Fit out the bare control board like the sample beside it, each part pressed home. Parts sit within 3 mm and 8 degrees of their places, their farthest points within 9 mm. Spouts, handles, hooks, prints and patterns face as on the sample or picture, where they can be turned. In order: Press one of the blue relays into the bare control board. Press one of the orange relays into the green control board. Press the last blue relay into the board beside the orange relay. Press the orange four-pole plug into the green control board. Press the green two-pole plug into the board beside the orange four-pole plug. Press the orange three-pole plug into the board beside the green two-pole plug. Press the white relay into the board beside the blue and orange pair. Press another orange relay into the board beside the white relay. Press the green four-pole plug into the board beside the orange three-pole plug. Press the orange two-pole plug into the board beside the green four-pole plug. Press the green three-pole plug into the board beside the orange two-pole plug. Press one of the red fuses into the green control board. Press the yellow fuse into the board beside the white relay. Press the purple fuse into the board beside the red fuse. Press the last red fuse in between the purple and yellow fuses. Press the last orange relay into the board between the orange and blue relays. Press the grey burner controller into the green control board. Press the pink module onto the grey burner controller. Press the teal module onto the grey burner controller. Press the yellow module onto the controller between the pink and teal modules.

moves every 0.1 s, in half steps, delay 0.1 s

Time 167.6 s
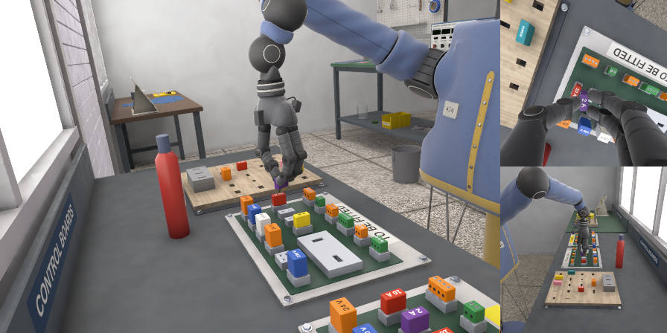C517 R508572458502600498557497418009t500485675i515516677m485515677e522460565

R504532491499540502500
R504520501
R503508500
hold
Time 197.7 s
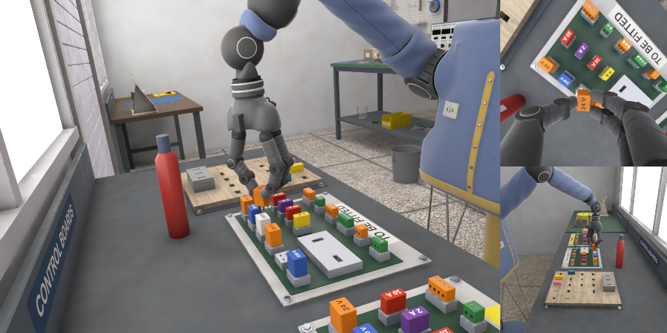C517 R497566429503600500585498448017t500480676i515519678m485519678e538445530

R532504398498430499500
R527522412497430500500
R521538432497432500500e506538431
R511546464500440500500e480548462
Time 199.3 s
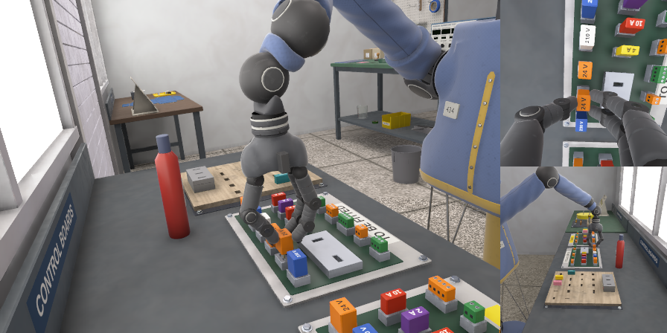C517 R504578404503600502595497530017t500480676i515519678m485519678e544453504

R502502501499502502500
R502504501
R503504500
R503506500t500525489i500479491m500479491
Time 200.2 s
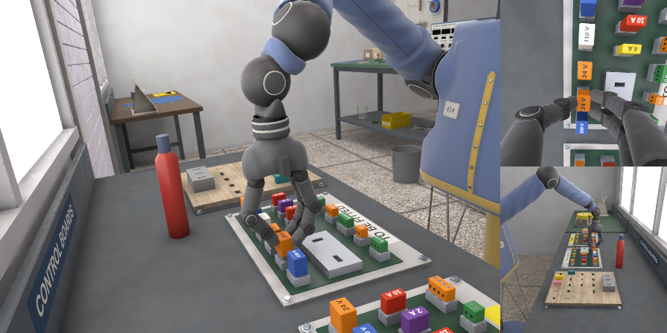C517 R504579404502600501596498529017t500480676i515519678m485519678e543454504

R502524501e482526495
R503528500e475534494
R502530501e476534496
R503532500e480530493
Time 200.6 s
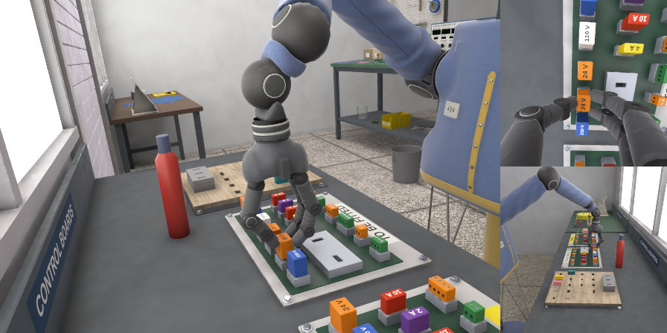C517 R504581404502600501596498529017t500480675i515519677m485519677e541456504

R503530500
R502520501
R502512501
R503506500
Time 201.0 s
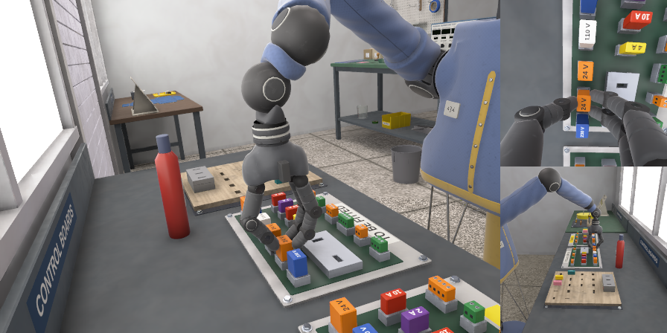C517 R504582404502600501596498529017t500480675i515519677m485519677e539458505

R503500500
hold
hold
R502498501t500519492i500484495m500484495
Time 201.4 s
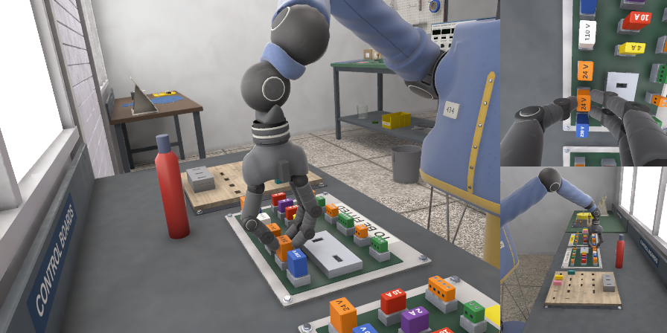C517 R504581404502600501596498529017t500480675i515519677m485519677e540458505

R502496501t500507498i500495499m500495499
Rt500499500i500501500m500501500
Rt500498500i500502500m500502500
Rt500497499i500503499m500503499
Rt500497499i500504499m500504499
R503488500t500487500i500512500m500512500
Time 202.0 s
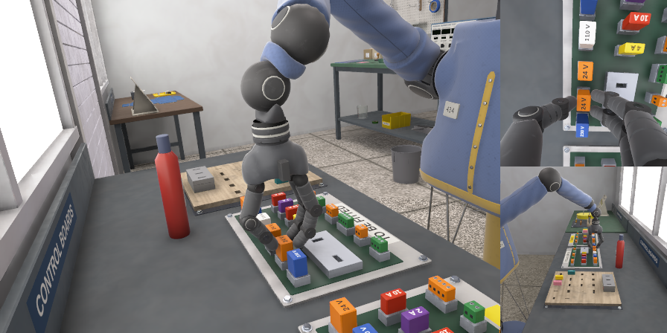C517 R504581404502600501596498529023t500477676i515522678m485522678e540457505

R502476501t500480501i500520501m500520501
R496462512t500483501
R491454528
R477462557t500496500
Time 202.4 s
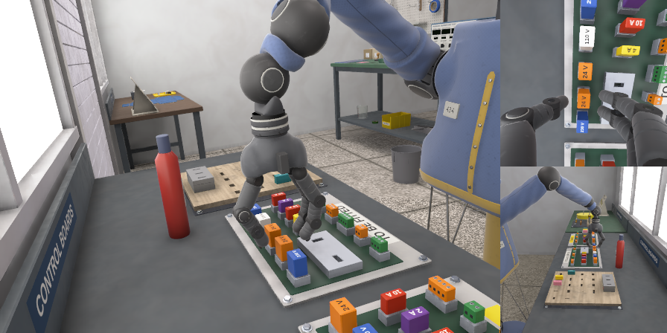C517 R504577405502600501596498529057t500459676i515539678m485539678e541455506

R463478584i500502500e487476564
R454492602
R454496604500498500500
R455496603
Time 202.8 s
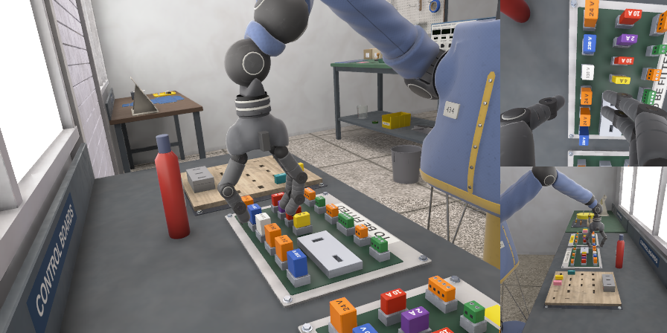C517 R497572421502600501596498529065t500456676i515543678m485543678e539449519

R455496600
R456496598502500501500
R456498598e472508578
R455498600e468516585
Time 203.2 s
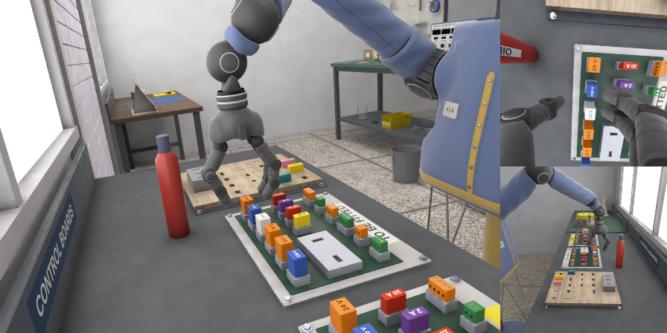C517 R487572443502600500596498530065t500456676i515543678m485543678e535447537

R454498602e464528590
R455498603502500501500e473524584
R456498601e476526583
R455494600e477526582
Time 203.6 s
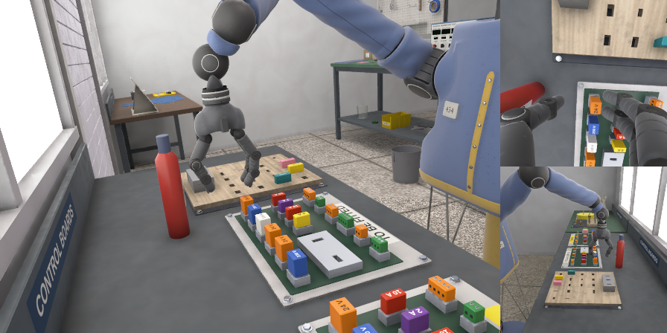C517 R477572464501600500595499530065t500456676i515543678m485543678e529451557

R456496598502500501500e482524578
R456498598e481534580
R456498598502498501500
R454498602
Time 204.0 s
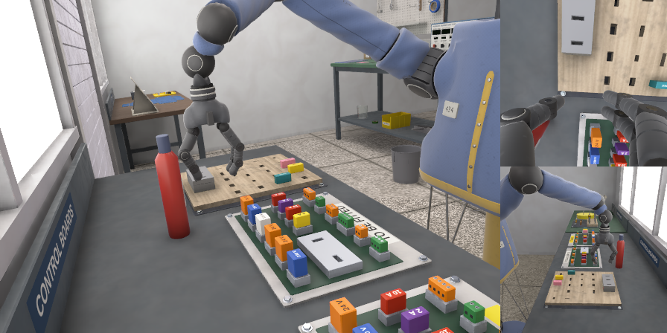C517 R467572486501600500595499530065t500456676i515543678m485543678e525455576

R456494598
R459498593500500503500
R463502581
R474512562e499512529
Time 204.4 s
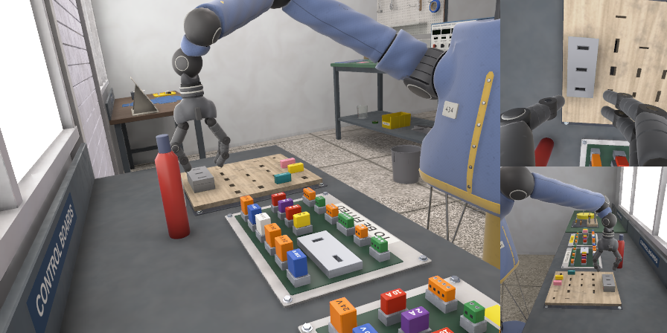C517 R457572507500600500595500531065t500456676i515543678m485543678e526458590

R483518542e496512517
R492516519
R498510506
R503504500
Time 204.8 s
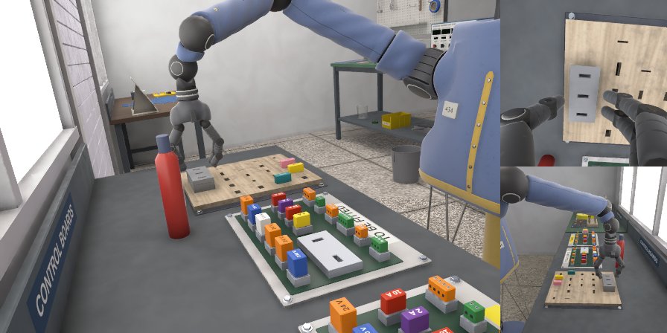C517 R453575517500600500595500531065t500455676i515543678m485543678e526460595

hold
hold
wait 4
R502496497
hold
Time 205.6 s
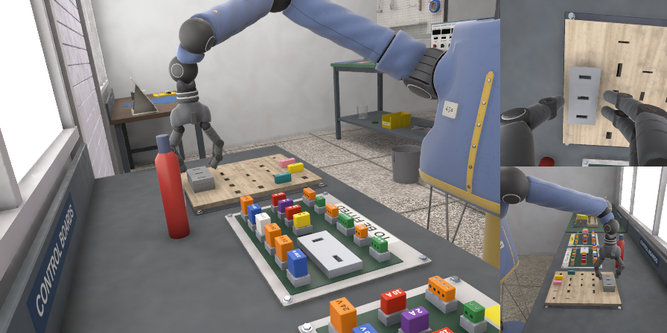C517 R453576517500600500595500531065t500456676i515543678m485543678e526460595

hold
hold
R503506500
R503516500e484530509
R503522500e479540512
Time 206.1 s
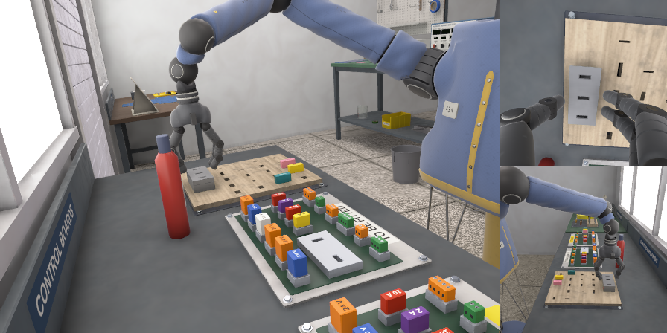C517 R453577517500600500595500531065t500455676i515543678m485543678e526460595

R503522500e480536511
R502516497
R504508498
R504502498
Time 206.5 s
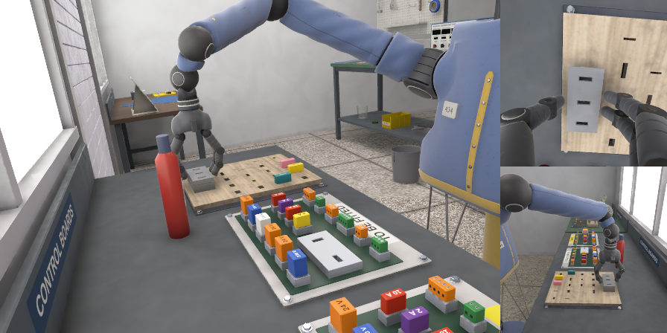C517 R452582517500600500595500531065t500455676i515543678m485543678e523466598

R503500500
R503500500498500499500
hold
hold
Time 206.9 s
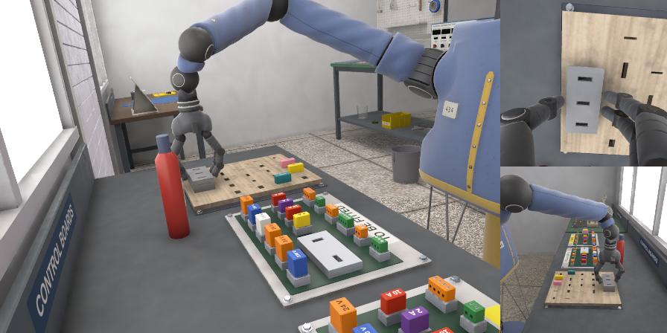C517 R453583517500600500595500531065t500455676i515543678m485543678e522467598

hold
Rt500505500i500495500m500495500
hold
Ri500495500m500495500
Rt500499500i500495500m500495500
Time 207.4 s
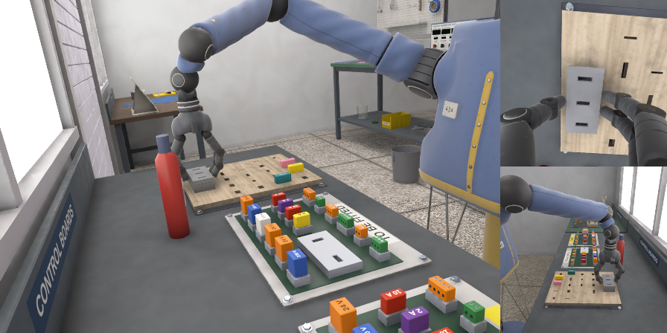C517 R453583517500600499595500531059t500459676i515540678m485540678e522467598

Rt500504499i500496499m500496499
Rt500516497i500489498m500489498
Rt500527493i500482496m500482496
Rt500529492i500479495m500480495
R502492497t500529491i500477494m500477494
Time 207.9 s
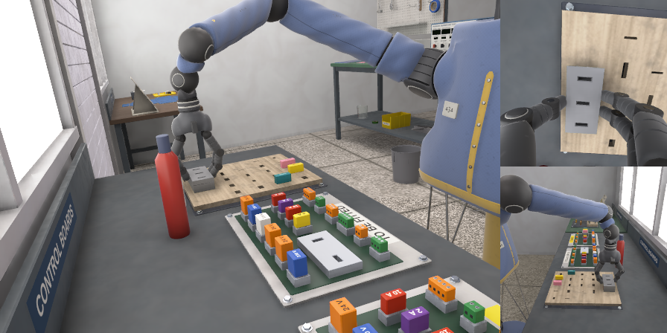C517 R453583517500600499595500531054t500461676i515537678m485537678e522467598

R502484497
R503474500
R503466500
R503458500
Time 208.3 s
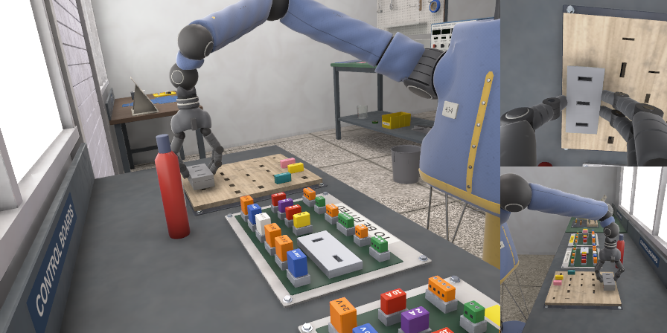C517 R453580517500600499595500531053t500462676i515537678m485537678e523466598

R502452497
R508450489
R519452472
R535462449
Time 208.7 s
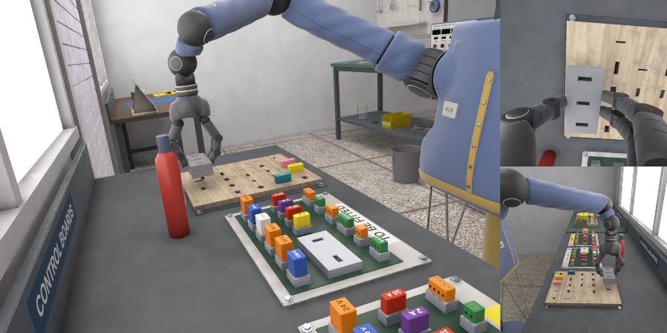C517 R453571516500600499595500531053t500462676i515537678m485537678e525462598

R551474426e501482457
R562488411
R565494404
R564498405
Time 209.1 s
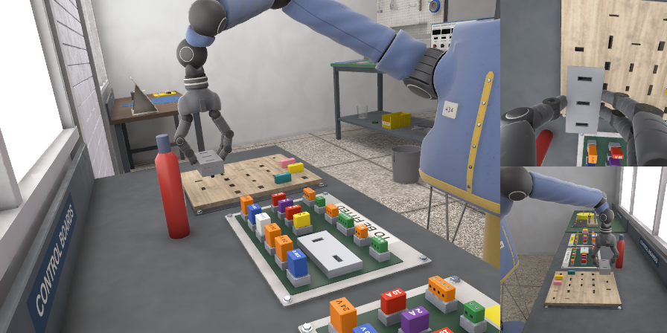C517 R464567500500600500595500531053t500462676i515537678m485537678e526458590

R564496408501500498500
R565496406e492498438
R566496402e494498435
R566498405e494500435
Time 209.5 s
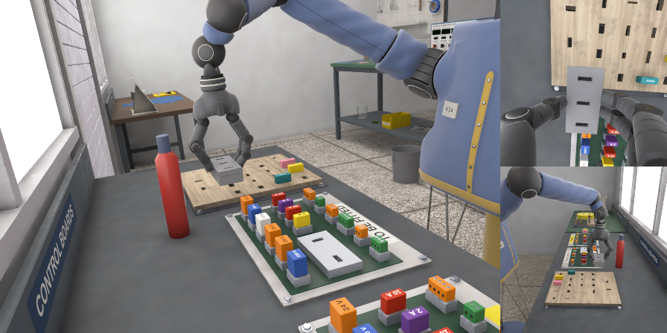C517 R476567481500600501595500531053t500462676i515537678m485537678e524457578

R565498406e496504436
R562496407e497504434
R562496407e498504430
R565496406e500504427
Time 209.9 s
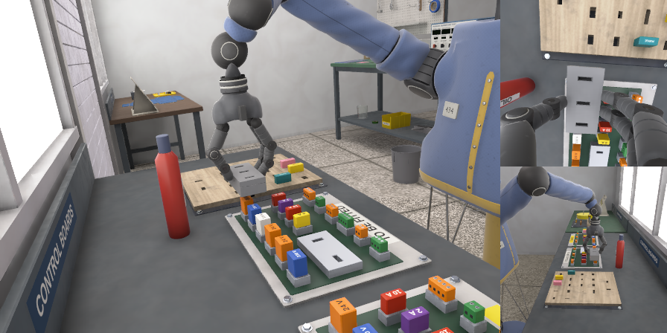C517 R489567461500600501595500531053t500462676i515537678m485537678e524457564

R565498406e504506425
R565496406e505508423
R565496406e507508420
R564496405498500499500e510508419
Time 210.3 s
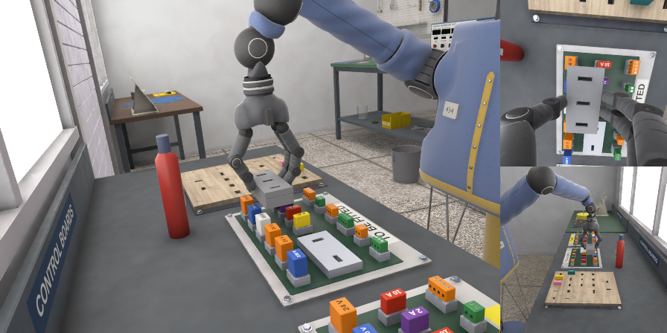C517 R502567441500600501595499531053t500462676i515537678m485537678e525457548

R564498405e512508416
R565498406e515510415
R565498406e519510413
R561508413e518516418
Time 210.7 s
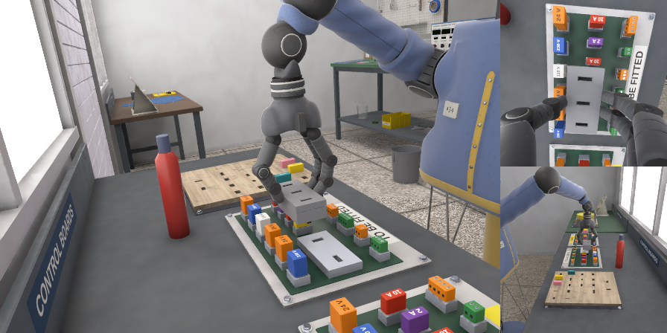C517 R515567422501600500595499530053t500462676i515537678m485537678e529457530

R551522426e511524428
R535538449e499532448
R517542475498500499500e489532473
R503534495
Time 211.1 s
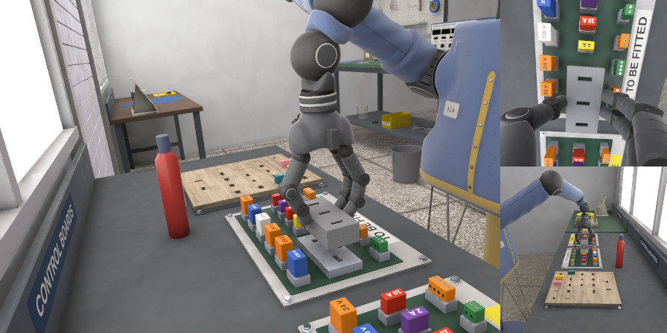C517 R524573408501600501595499531053t500462676i515537678m485537678e532461515

R500518503
R502506504
hold
hold
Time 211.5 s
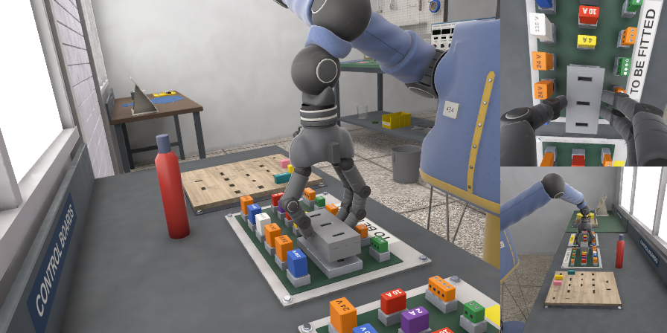C517 R524578408501600500595499531053t500462676i515537678m485537678e530464515

hold
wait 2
R502498501
hold
hold
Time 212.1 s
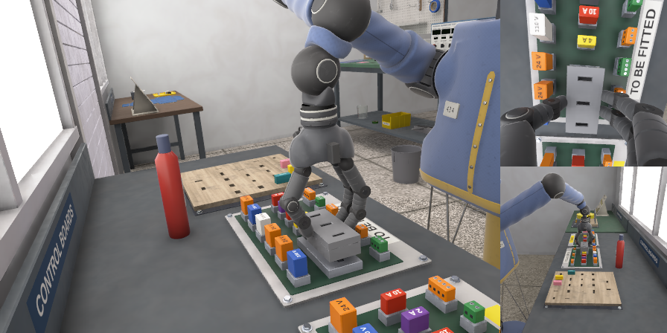C517 R524578408501600500595499531053t500462676i515537678m485537678e529464515

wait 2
R501498498500500503500
hold
R503500500
R502502501
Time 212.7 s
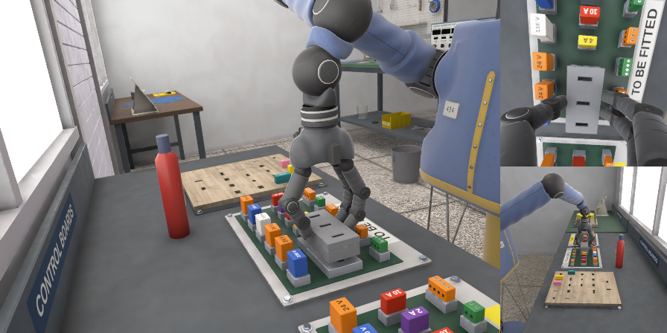C517 R524578408500600500595500531053t500462676i515537678m485537678e530464515

R502504501
R502506501
R502508501
R503508500
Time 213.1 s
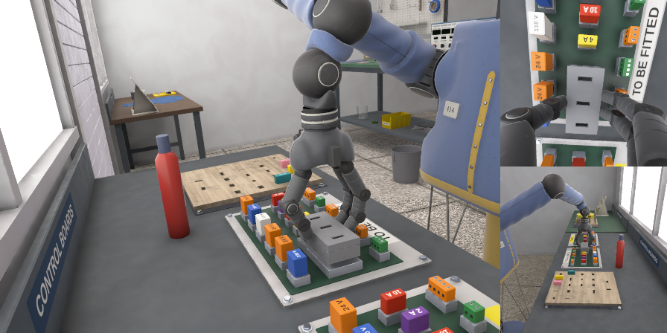C517 R524579408500600500595500531053t500462676i515537678m485537678e529465515

hold
hold
hold
R502512501
R502520501
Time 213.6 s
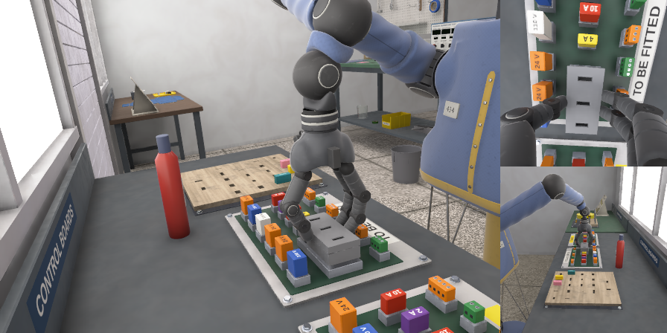C517 R524580408500600500595500531053t500462676i515537678m485537678e529466514

R502524501
R502528501
R503524500
R502522501
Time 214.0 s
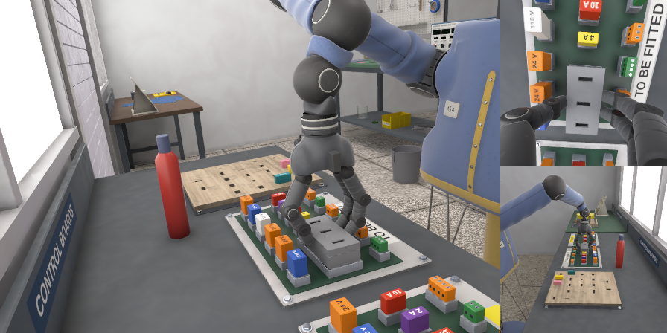C517 R524581408500600500595500530053t500462676i515537678m485537677e528467514

R502518501
R502512501
R502506501
R502502501
R502500501
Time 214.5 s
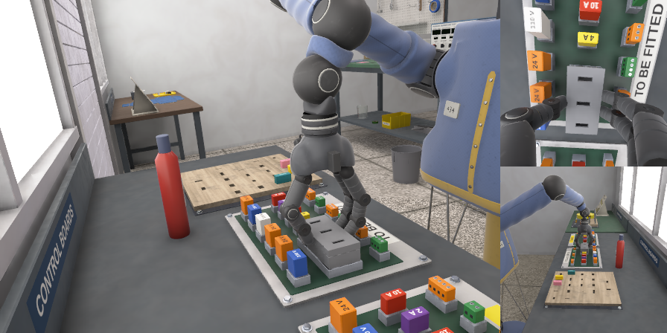C517 R524581408500600500595500531053t500462676i515537678m485537678e528467514

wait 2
Rt500515497i500488498m500488498
R502498501t500501500i500499500m500499500
Rt500499500i500501500m500501500
Rt500498500i500502500m500502500
Rt500497500i500503500m500503500
R502498501t500497500i500503500m500503500
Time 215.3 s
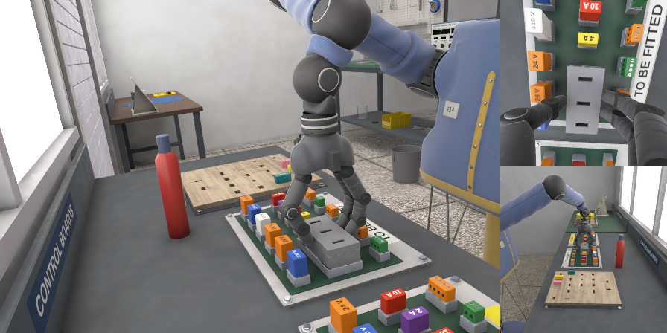C517 R523581408500600500595500531058t500459676i515540678m485540678e528466514

R503490500
R503478502500502500500t500498500i500502500m500502500
R503466517500510500500
R501458537500520500500
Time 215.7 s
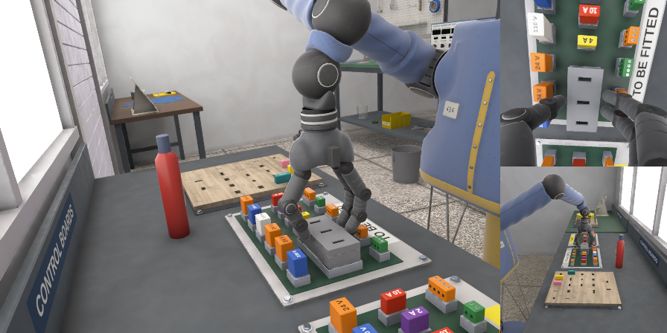C517 R523578409500600500596500529064t500456676i515542678m485542678e529465515

R499468568500528500500m500501500e488478567
R496482593500532500500e494464586
R496492607500534500500e491470596
R498494608500534500500e482488599
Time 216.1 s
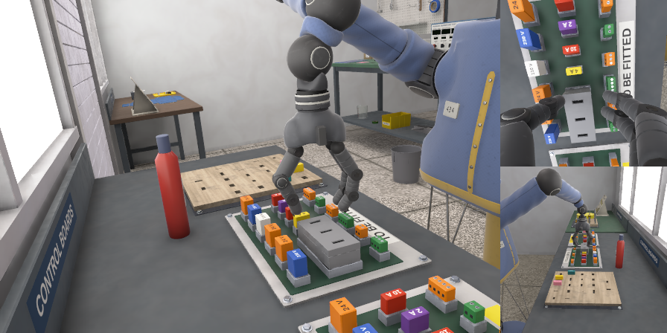C517 R523573424500600499600500509065t500456676i515543678m485543678e528460528

R496498607501534498500e476504600
R497500605501534498500t500499501e477508599
R497500605503534500500e482510599
R497496605503534500500e487508599
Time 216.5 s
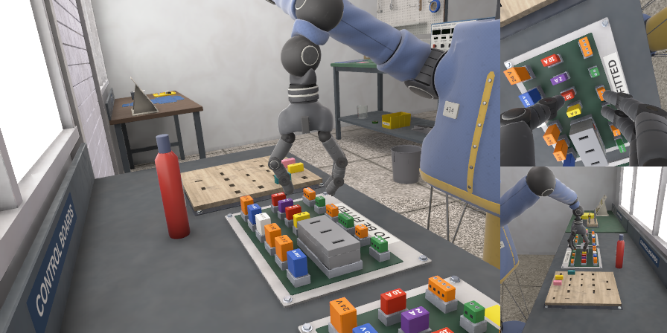C517 R522573447500600499599500484065t500455676i515543678m485543678e524458551

R497496605503536500500e492510602
R497496605503536500500e500504602
R497498605503534500500e520480597
R497498605501534498500e526478599
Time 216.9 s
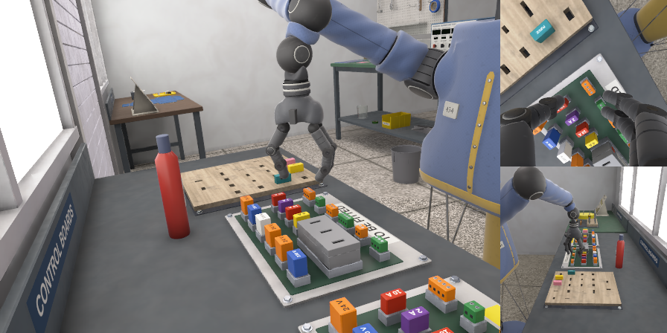C517 R521573470500600499591500459066t500455677i515543678m485543678e523459573

R497496605501534498500e521496603
R497498605503534500500e515512605
R495498606502534501500e517518605
R497498605502534501500e520520604
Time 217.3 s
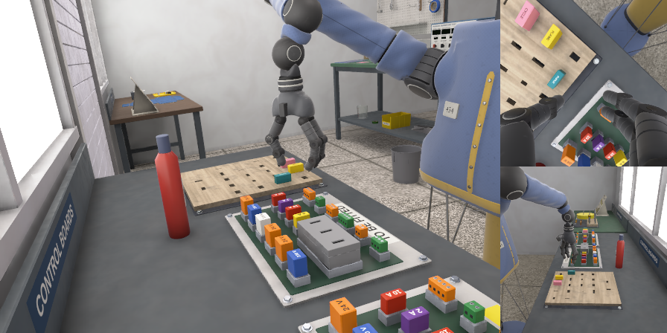C517 R520573492500600499579500438066t500455677i515543678m485543678e528457595

R497496605503534500500e524520605
R497496605503534500500e540502596
R497498605503534500500e554490594
R497498605502536501500e553502595
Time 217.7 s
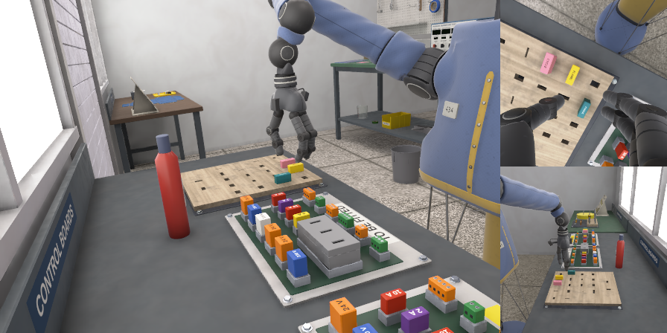C517 R519573515500600499561500420066t500455677i515543678m485543678e534460617

R497502598502534501500e540524593
R496508590501534498500e531534582
R498520562501530498500
R500528534503524500500
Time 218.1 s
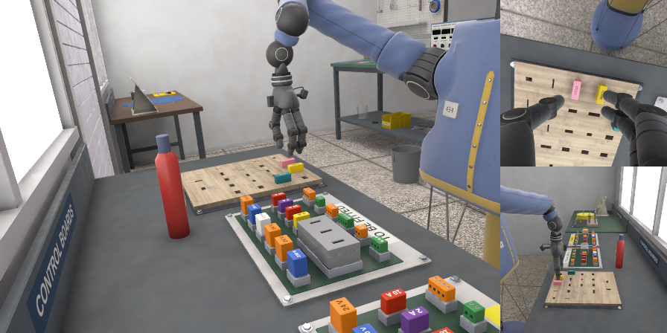C517 R518575535500600499539499408066t500455677i515543678m485543678e544463636

R502524511503514500500
R502514501502506501500
hold
hold
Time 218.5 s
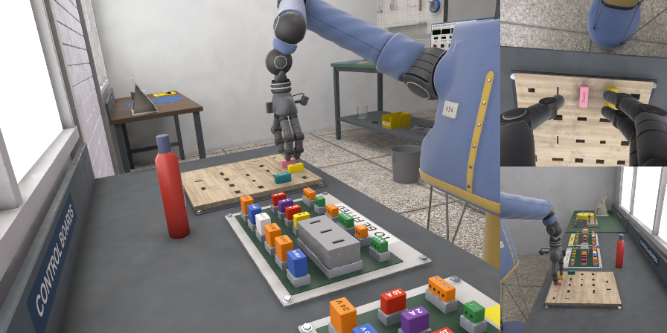C517 R518579538500600500530500405066t500455677i515543678m485543678e544467640

hold
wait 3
R504498498
R505498496
hold
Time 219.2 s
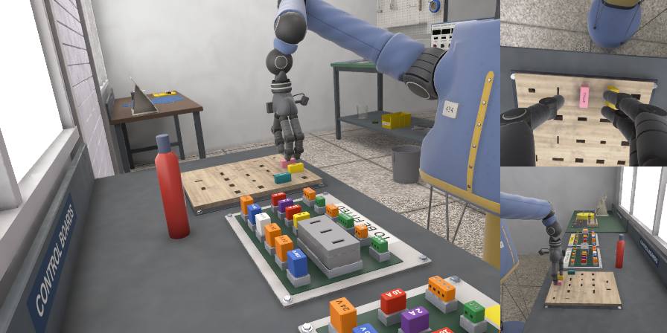C517 R518579538500600500531500405066t500455677i515543678m485543678e544467640

R502496497
hold
hold
R503500500t500509500i500492500m500492500
R503502500t500512500i500488500m500488500
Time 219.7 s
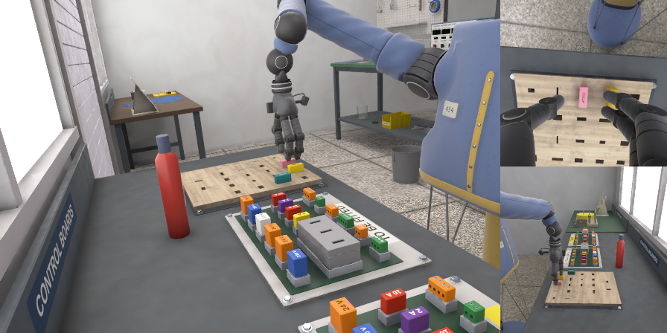C517 R518579538500600500531500405065t500455677i515543678m485543678e544466640

Rt500513500i500488500m500488500
Rt500513500i500488500m500488500
Rt500508499i500493500m500493500
Rt500508498i500494499m500494499
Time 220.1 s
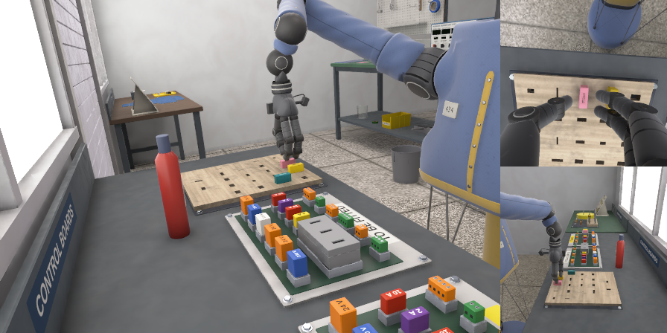C517 R518580538500600500531500405035t500471677i515528678m485528678e544467640

Rt500504500i500497500m500497500
Rt500505499i500496499m500496499
Rt500514495i500488497m500488497
Rt500502500i500498500m500499500
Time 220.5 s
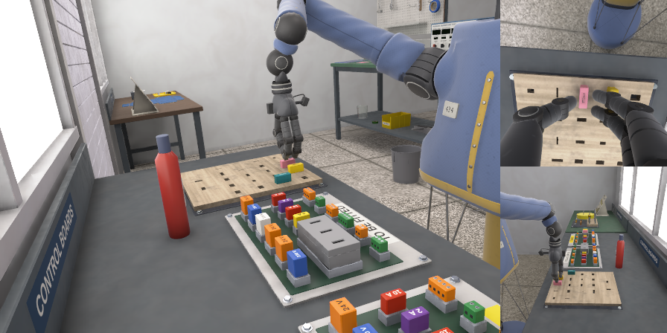C517 R518580538500600500531500405023t500478676i515523677m485523677e544467640

Rt500508498i500494499m500494499
R503498500t500492503i500504502m500504502
R503504500
R503510500
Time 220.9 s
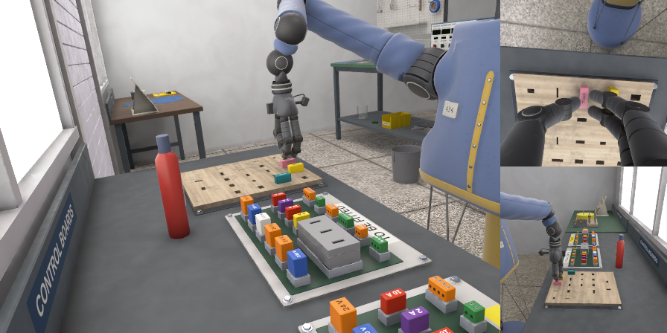C517 R518580538500600500531500405016t500482675i515519677m485520677e544467640

R501516498
R501518498
R504516498
R504510498
